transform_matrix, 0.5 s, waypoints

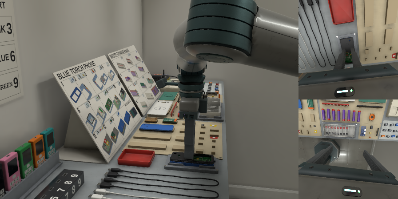R 451 -435 233, 0 0 -100, 0 -100 0, 128. L 510 174 36, 0 1 -100, 10 -99 0, 22. Base. Camera 358 997 412, 30 -92 -26, -95 -31 -1
right matrix: 1.000 0.000 -0.002 0.451 0.000 -1.000 0.002 -0.435 -0.002 -0.002 -1.000 0.233; gripper: 0.128
left matrix: 0.995 0.101 0.002 0.510 0.101 -0.995 0.005 0.174 0.002 -0.005 -1.000 0.036; gripper: 0.022
base: 0.000 0.000 0.000

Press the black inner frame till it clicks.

right matrix: 1.000 0.000 -0.002 0.451 0.000 -1.000 0.003 -0.435 -0.002 -0.003 -1.000 0.234
left matrix: 0.995 0.101 -0.002 0.516 0.101 -0.995 0.006 0.175 -0.002 -0.006 -1.000 0.030; gripper: 0.014
